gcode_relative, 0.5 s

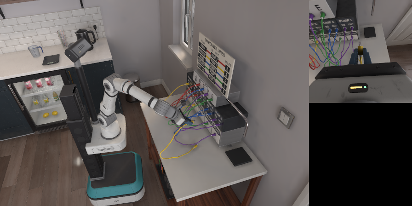R 589 -362 1119, 71 12 -69, 16 -99 -1, 15. Base. Camera 333 -1244 1997, 6 78 -63, 99 -12 -6

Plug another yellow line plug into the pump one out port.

G91 G1 X-12.4 Y9.9 Z118.5 A1.2 B-7.1 C-16.2 S0.0
